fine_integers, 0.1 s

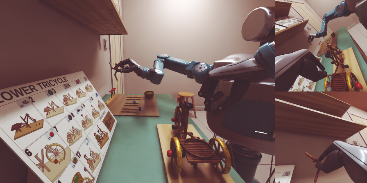R 496 -551 1066, 88 -42 -21, -12 -63 77, 0, tips 15 38 124, 16 56 125, 7 44 63. L 577 -65 996, 0 -26 -97, 26 93 -25, 0, tips 15 -37 124, 16 -57 126, 6 -44 74. Base. Camera 923 10 1121, -69 -67 -25, -69 72 -1
49607,-55135,106629,19207,4500,12444,0,1503,3830,12374,1626,5574,12501,675,4418,6319,57716,-6534,99562,3984,30524,-3966,0,1541,-3681,12420,1591,-5655,12587,618,-4350,7425,0,0,0

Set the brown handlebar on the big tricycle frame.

49880,-53029,108186,17530,5742,12956,0,1636,4962,12004,1819,4416,12075,668,4414,6301,57714,-6537,99566,3984,30521,-3965,0,1533,-3695,12416,1544,-5649,12535,616,-4359,7364,8,7,2
